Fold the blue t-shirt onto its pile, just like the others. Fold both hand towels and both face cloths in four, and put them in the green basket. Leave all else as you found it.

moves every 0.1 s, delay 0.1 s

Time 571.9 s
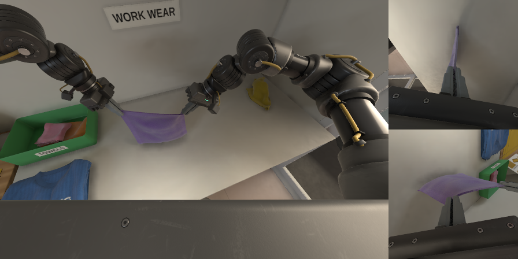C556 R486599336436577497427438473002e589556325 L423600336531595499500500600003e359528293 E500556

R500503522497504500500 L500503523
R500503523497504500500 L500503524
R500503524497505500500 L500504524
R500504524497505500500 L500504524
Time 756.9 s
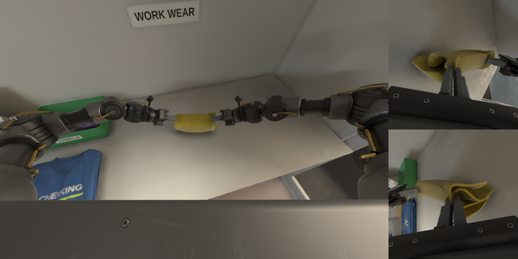C556 R519638355427560531568565534004e619565309 L472638355573561531568435466004e370584299 E500556

R501513480503500500500 L500512480503499500500
R501513482504501499500 L500513482504499501500
R501514482504501499500 L500514482504499501500
R500514483505501499500 L499515483505499501500
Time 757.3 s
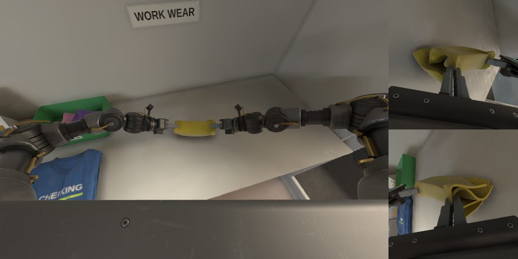C556 R519644347428559535569562537004e621571305 L472643347572560536569438463004e367589294 E500556

R500514484505501498500 L499514484505499502500
R501514484506502497500 L500514484506498502500
R501514485507503497500 L500514485507498503500
R501513485507503497500e500517493 L500513485507498503500
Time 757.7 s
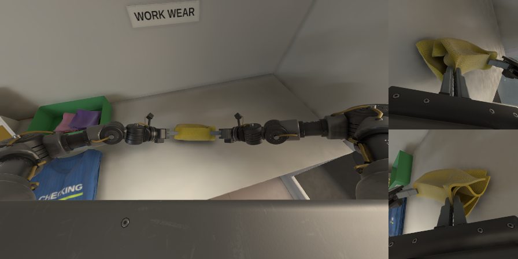C556 R519650341430558542572557541004e622578302 L473650340570558542572443459004e366595288 E500556

R501513486507502497500 L499512486508497503500
R500512487508502497500 L499512487508497503500
R500512487508503496500 L499512488508497504500e501515487
R501510489508503497500 L500510489507497504500
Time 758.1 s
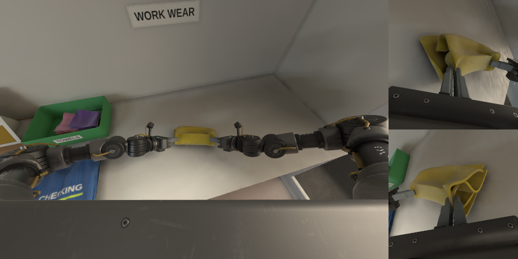C556 R519655335435556550576549544004e622586299 L472655335565556551576451456004e366601282 E500556

R501509489507503497500 L500509489507497503500
R500508490507503497500 L500508489507497503500
R500507491507503497500 L500507490508497503500
R500506493506503498500 L500506493506497502500
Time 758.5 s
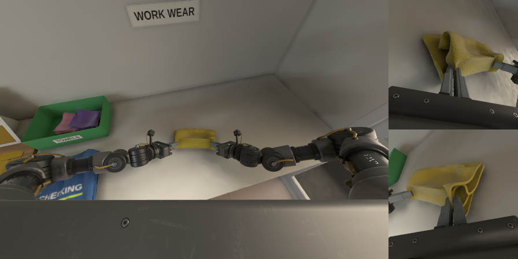C556 R519658331439554558579541545004e621595294 L472658331561554559579459455004e368608276 E500556

R500504495504502498500 L499504495504498502500
R501502497
R501501499501501499500 L499501499501499501500
hold
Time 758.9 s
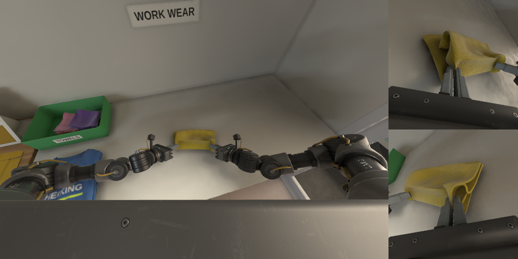C556 R519659329441552561581538545004e620598291 L472659329559552562581462455004e368611273 E500556

R500500500
hold
hold
R501500499500500500511 L499499500500500500511
R502499498500500500515 L499499499500500500515
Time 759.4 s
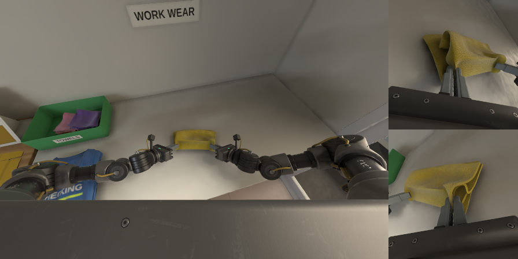C556 R519659329441552562581538545008e620599291 L472659329559552562581462455004e368611273 E500556

R504499497 L496499498
R506499498 L494499497
R509499498 L490499497
R513498498 L487498497
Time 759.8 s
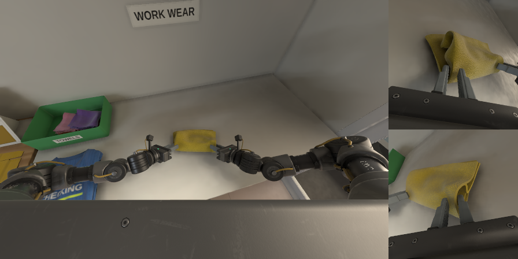C556 R522659328441552562581538545019e622598290 L470659328559552562581462455019e366609272 E500556

R517496497e512490494 L484496497
R519495497500500500503 L481495498
R521494499 L479494499500500500503
R522493500500500500504 L478492500500500500507
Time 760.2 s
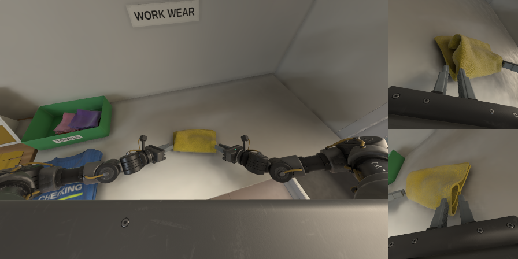C556 R530657327441552562581538545022e628593286 L462657328559552562581462455019e360604269 E500556

R521490502 L479490501
R517489503 L483489503
R510493503 L490493503
hold
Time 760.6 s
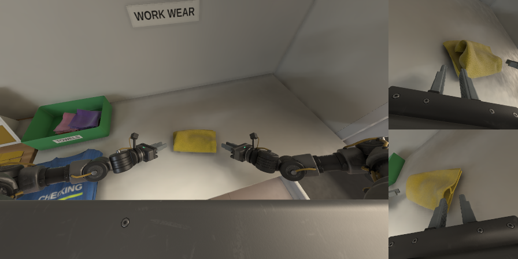C556 R537653328441552562581538545025e634587283 L455653328559552562581462455026e355598267 E500556

hold
hold
L501500502498501499500
L502499504494502497503
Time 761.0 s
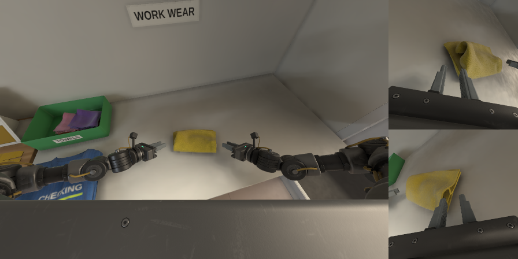C556 R537654329441552562581538545025e634587283 L455653329559552561580461455026e355597267 E500556

L503499507490502495500
L503499509487503494505
L504499509485503494500
R500499500 L503499509485503494500
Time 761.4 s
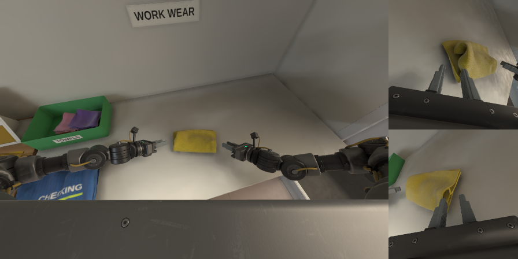C556 R537654328441552562581538545025e634587283 L456653332566557549575447460031e355592274 E500556

L504498509485503493500e504487520
L504498509485504493504
L504499509485504494500
L503499509485503494500
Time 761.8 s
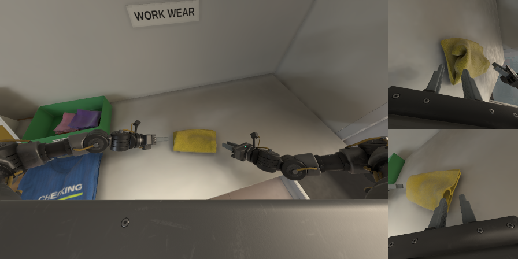C556 R537653329441552562581538545025e634587283 L458652336574559533568433470035e357588281 E500556

L504498509485503493500
L504498509485503493504
L504498509485503494500
L504499510485503494500
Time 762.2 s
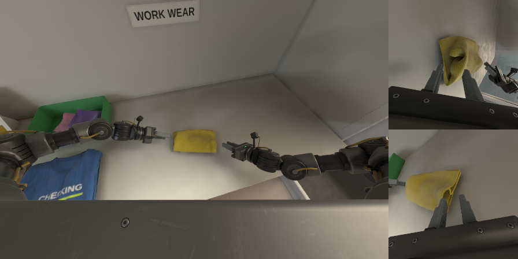C556 R537653329441552562581538545025e634587283 L460651340580557517559421483039e361587288 E500556

L504499509486504493500
L504499509486503493503
L503499508488503495500
L502499505492502497500
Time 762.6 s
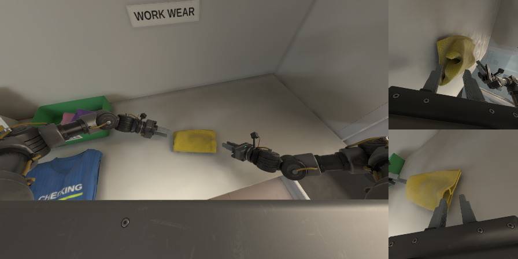C556 R537653328441552562581538545025e634587283 L461651343586551503551414497042e367588294 E500556

L501499502496501498500
hold
hold
L505501498500500499507
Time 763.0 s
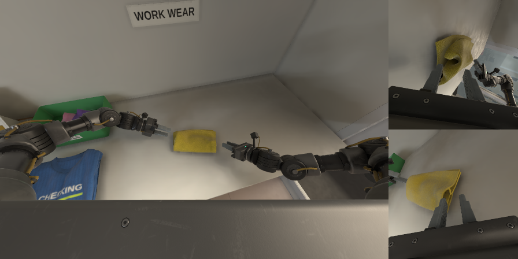C556 R537653329441552562581538545025e634587283 L462651344587550500550413500042e368588296 E500556

L511501495500500499515
L515501494500500498500
L514501495500500498515
L514502496
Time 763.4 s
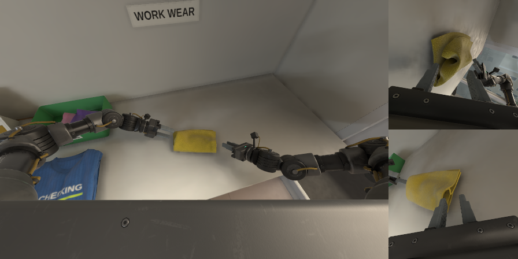C556 R537653329441552562581538545025e634587283 L467651342588548500548412500060e370591295 E500556

L514502498500500499500
L514503498
L513503499
L513503499
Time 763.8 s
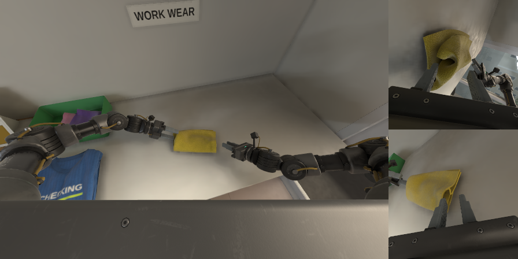C556 R537653329441552562581538545025e634587283 L472652341588547500547412500060e373593297 E500556

L511502500
L510501500
L510500501
L508500501
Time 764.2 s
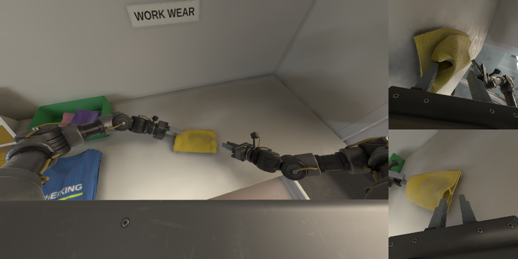C556 R537653329441552562581538545025e634587283 L477653341588547500547412500060e375595298 E500556

L506499503
L503499508
L500498512
L498499514
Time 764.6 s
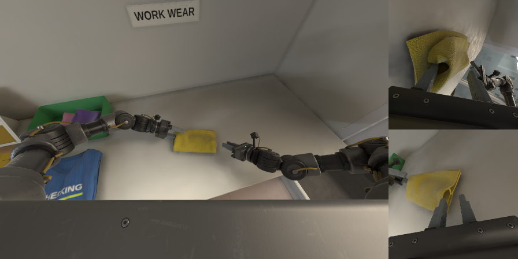C556 R537653329441552562581538545025e634587283 L478653344588547500547412500060e378594300 E500556

L498498513
L499499513
L499499512
L499500512
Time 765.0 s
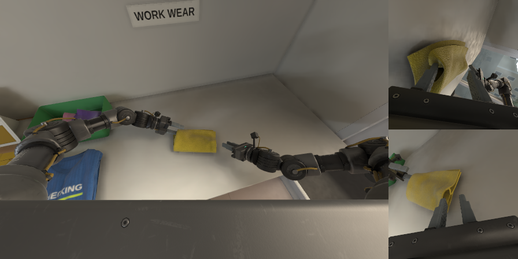C556 R537653329441552562581538545025e634587283 L478652350588547500547412500060e380593303 E500556

L498499512
hold
L500500503
L500500500
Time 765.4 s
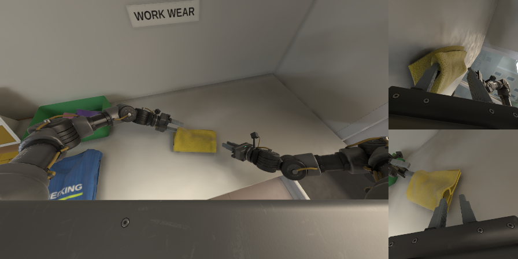C556 R537653328441552562581538545025e634587283 L477652353588547500547412500060e382593304 E500556

hold
L499500499500500500484
L499504499
L499507499500500500469
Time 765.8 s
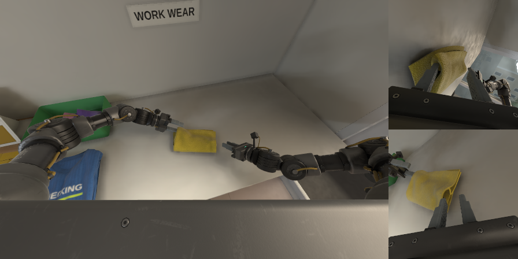C556 R537653329441552562581538545025e634587283 L477653353588547500547412500045e382593304 E500556

L499508499
L499508499500500500484
L498508498
L498507498500500500485
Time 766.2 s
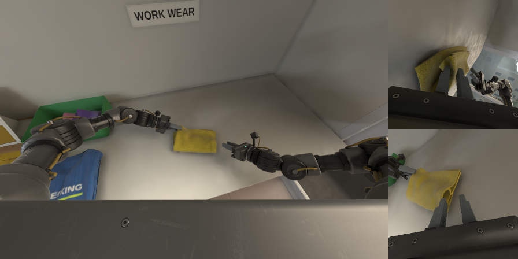C556 R537653329441552562581538545025e634587283 L477656352588547500547412500014e383594304 E500556

L497507499
L497506499
L498504499
hold
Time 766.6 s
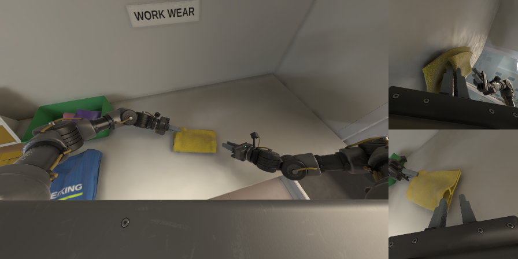C556 R537653329441552562581538545025e634587283 L476659352588547500547412500005e383595303 E500556

hold
hold
L500497499502500501500
L499494497503500501500
L498490495504499501500
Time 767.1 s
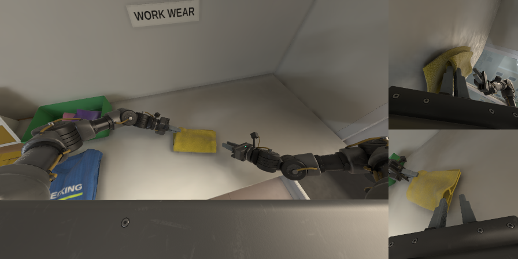C556 R537653328441552562581538545025e634587283 L476657351588548501548412498005e381595303 E500556

L498488493505500502500
L499488493506500502500
L499487493507500502500
L498488491507500502500
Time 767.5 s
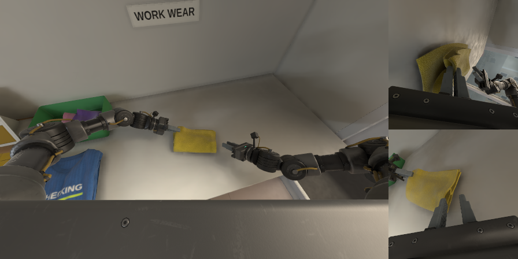C556 R537653329441552562581538545025e634587283 L475653348587550505550414492005e376593300 E500556

L497488491507500501500
L497489490507500501500e487492493
L498490490507500502500
L498491492507500502500
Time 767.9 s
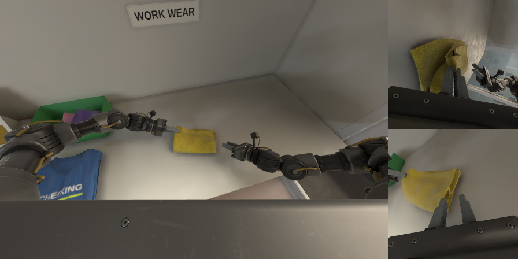C556 R537653329441552562581538545025e634587283 L474648345585551511552416483005e371590297 E500556

L498494493505501501500
hold
hold
hold
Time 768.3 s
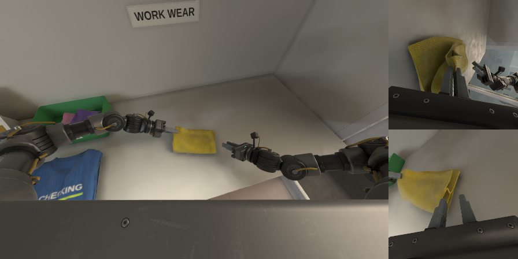C556 R537654329441552562581538545025e634587283 L473646343585551512553417480005e369589295 E500556

L500502497499500500500
L499503493498500500500
L498506490496500500500
L497508490494500500500
L497509492494500500500
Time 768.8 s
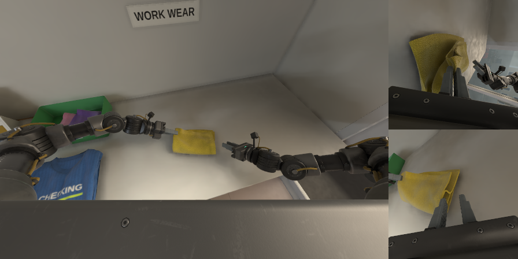C556 R537654329441552562581538545025e634587283 L473648340585552510553417483005e368590294 E500556

L497510496494500500500
L498512500494500499500
L498512503494500498500
L498512505494500498500
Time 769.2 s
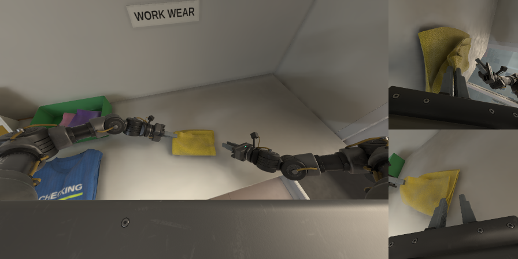C556 R537654329441552562581538545025e634587283 L472653339586551506552415491005e370592295 E500556

L497511506495500498500
L498509508496500498500
L498507509496500498500
L499506511
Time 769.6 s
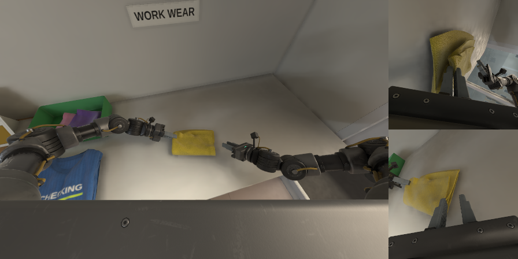C556 R537654329441552562581538545025e634587283 L471657342587549502549413496005e373594297 E500556

L499505512498500499500
L499503511498500499500
L499502509498500499500
hold
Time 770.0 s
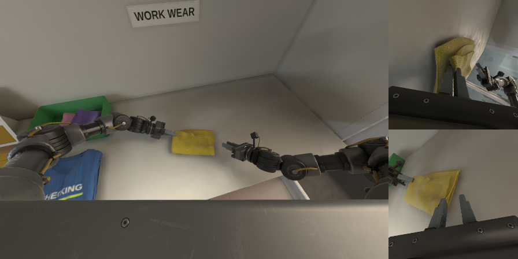C556 R537654329441552562581538545025e634587283 L470659346588548500548412499005e377594299 E500556

hold
hold
L499500501
L496500503
L494499505499499499511
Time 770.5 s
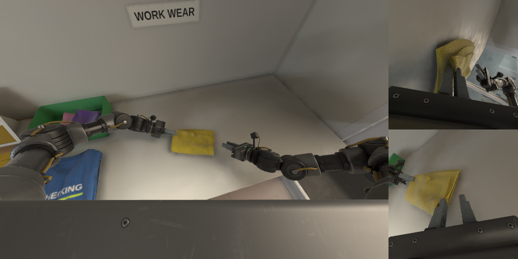C556 R537654329441552562581538545025e634587283 L470659347588547500547412499005e377594300 E500556

L496497504
L500495501500500500516
L498495500
L493497500500500500503
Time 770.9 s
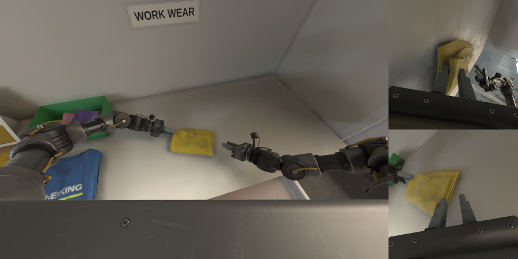C556 R537654329441552562581538545025e634587283 L469658348588547500547412500021e376593300 E500556

L488498499
L485496499500500500507
L482493498500500502500
L482491497500500503500
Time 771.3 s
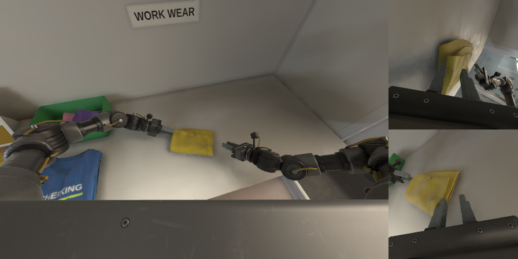C556 R537654328441552562581538545025e634587283 L464656348588547500547412500031e373591298 E500556

L489493497500500503500
L496497499
hold
hold
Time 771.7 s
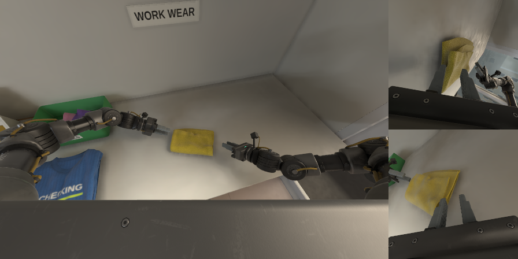C556 R537654329441552562581538545025e634587283 L460654347587550500550413500031e370589297 E500556

R503498499498503500500 L499498499500500502500
R506495498496505500503 L497495498501500506505
R511491496493508499500 L496492497502500509500
R514488495490511499504 L497490496502500512509
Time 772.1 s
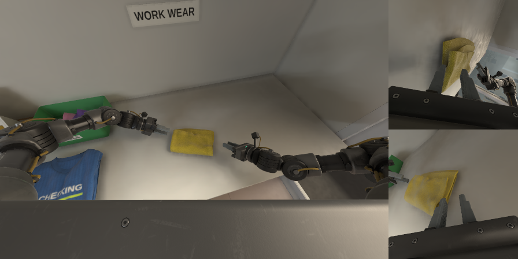C556 R538652328444555562583540539025e636585282 L459653347584555501555416499032e369586297 E500556

R515487495489512499500 L498490496502500513500
R516487496489512499505e506478504 L498491496502500513503
R516488495489512499500e505474507 L499493495502500513500
R517487495489512499500 L500494496502500513504
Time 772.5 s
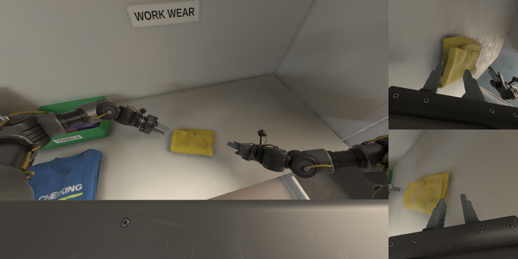C556 R545647326456565562588543518030e638576283 L458649345572569503569428497043e367579300 E500556

R517486495489511499500 L501496496502500513500
R518485494489511499503e502465510 L501498495502500513500
R518486494488511498500e498463515 L502499495502501513500
R519486494488510497500e490457522 L503500495502501512503
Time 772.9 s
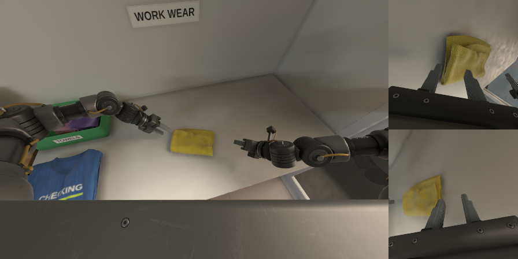C556 R552641324466575557590543496033e639562287 L458648343558581506581442495047e371575304 E500556

R521485495487510497500e487453524 L505500495503501512500
R522485494486510496504e486456520 L507502494502501512500
R523483494486510496500e488459514 L510500495502501512500
R524483493487510496500 L511502495502501512504
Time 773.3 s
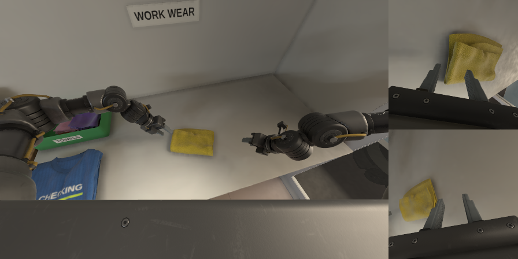C556 R561636321477585547590537476037e636546294 L461649341543590508590457492050e378573311 E500556

R526485492486510496500 L512504493502501512500
R524482494487509496500 L512502495503501512500
R519486494489508497500e502482493 L511504495502501510500
R514490495492506498503e504495493 L508503497502501507500
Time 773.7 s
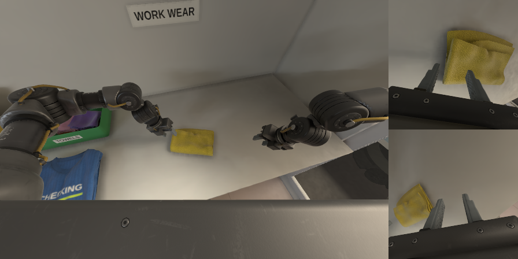C556 R571627319487593534587528458037e635533291 L466649339528595511596473489054e390570318 E500556

R507495497495503499500e503500496 L504501498
hold
R500500500
hold
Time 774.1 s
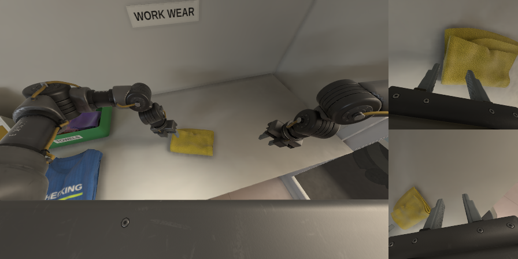C556 R573625318489595529585524453037e636533290 L467650338524596512597478488054e392569320 E500556

hold
L501500500
hold
hold
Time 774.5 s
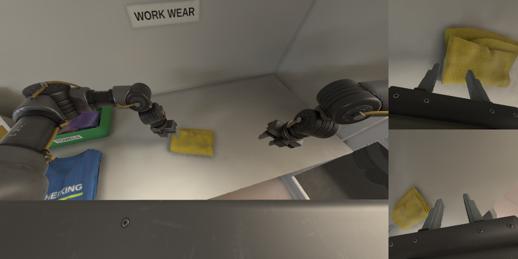C556 R574625318489595529585524453040e636533290 L467650338524596512597478488054e392569320 E500556

hold
L501507502500500501500
L503513504
L504516504
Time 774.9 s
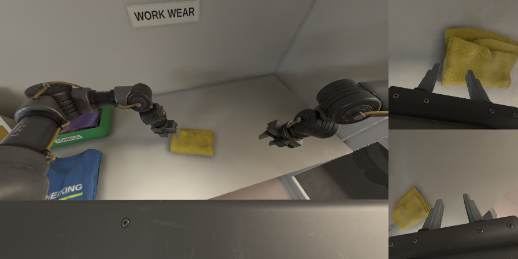C556 R574625318489595529585524453040e636533290 L468653339523597512597478488054e394571320 E500556

L503515503
L501515501e503507499
L500515500e502506499
L499514500
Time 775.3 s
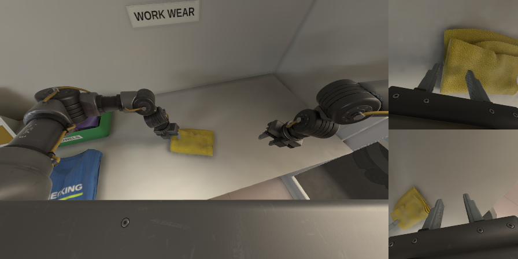C556 R574625318489595529585524453040e636533290 L468659340523597512597478488054e396575320 E500556

L500513500
L500511500
L500509500
L500507499
